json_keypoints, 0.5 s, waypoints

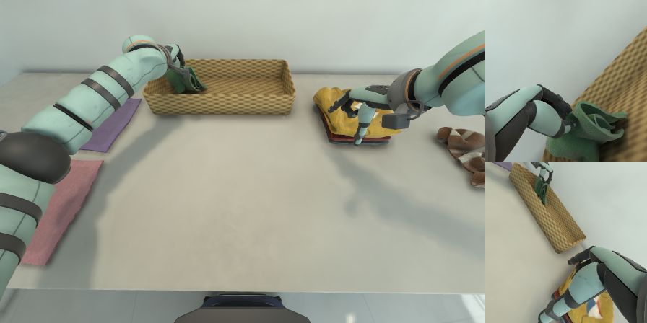R 549 -223 131, 8 2 -100, 95 29 8, 60, tips 12 -10 103, 13 89 104, 5 36 63. L 852 205 103, 49 -1 -87, -87 2 -49, 4, tips 11 -33 103, 18 -48 104, 4 -51 105. Base. Head 0 34. Camera 258 -1 398, 58 0 -81, 0 -100 0
{"right": {"points": [539.3, -225.9, 250.9, 510.4, -234.8, 128.0, 586.9, -211.2, 134.6], "thumb": [12.4, -10.3, 103.3], "index": [12.9, 89.0, 103.8], "middle": [4.9, 36.3, 62.8]}, "left": {"points": [793.4, 205.4, 207.1, 842.0, 204.9, 96.8, 862.7, 204.4, 108.4], "thumb": [11.2, -33.4, 103.1], "index": [18.3, -48.5, 104.5], "middle": [4.1, -51.0, 105.1]}, "base": [0.0, 0.0, 0.000], "head": [-0.001, 0.600]}

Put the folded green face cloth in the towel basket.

{"right": {"points": [539.1, -225.9, 251.0, 510.1, -234.9, 128.1, 587.1, -211.2, 134.7], "thumb": [12.5, -10.4, 103.5], "index": [12.8, 89.3, 104.0], "middle": [4.9, 36.3, 62.7]}, "left": {"points": [791.8, 205.4, 202.3, 813.4, 205.6, 83.9, 833.2, 205.1, 89.3], "thumb": [15.1, -48.9, 96.9], "index": [17.1, -37.8, 100.3], "middle": [4.1, -44.2, 102.2]}, "head": [-0.001, 0.601]}
